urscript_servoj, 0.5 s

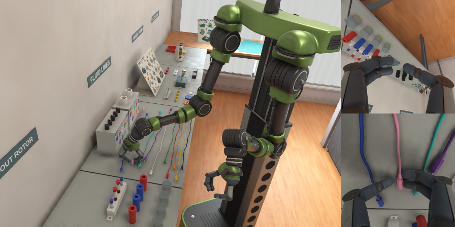R joints -5 9 78 -14 -51 -149, 576 -180 852, -2 10 -100, -95 32 5, 17, tips 0 -18 129, 12 16 130, -12 16 130. L joints 15 -17 142 -30 -97 -95, 398 337 1088, 47 -6 -88, -16 97 -15, 17, tips 0 18 129, 12 -16 130, -12 -16 130. Torso joints 758. Base. Camera 865 930 1895, -35 -77 -53, -93 37 7
servoj([-0.0940, 0.1514, 1.3613, -0.2367, -0.8941, -2.6033]) # right
rq_move(221) # right
set_thumb([0.000, -0.018, 0.129]) # right
set_index([0.012, 0.016, 0.130]) # right
set_middle([-0.012, 0.016, 0.130]) # right
servoj([0.2658, -0.2903, 2.4736, -0.5203, -1.6882, -1.6602]) # left
rq_move(220) # left
set_thumb([0.000, 0.018, 0.129]) # left
set_index([0.012, -0.016, 0.130]) # left
set_middle([-0.012, -0.016, 0.130]) # left
set_torso([0.758])
set_base([0.000, 0.000, 0.0000])

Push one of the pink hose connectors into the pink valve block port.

servoj([-0.0927, 0.1086, 1.3894, -0.2479, -0.8087, -2.5763]) # right
set_thumb([0.000, -0.018, 0.130]) # right
set_index([0.012, 0.017, 0.130]) # right
set_middle([-0.012, 0.017, 0.130]) # right
servoj([0.2644, -0.2875, 2.4711, -0.5213, -1.6897, -1.6598]) # left
rq_move(219) # left
set_index([0.012, -0.017, 0.130]) # left
set_middle([-0.012, -0.017, 0.130]) # left
set_base([0.000, 0.000, 0.0002])
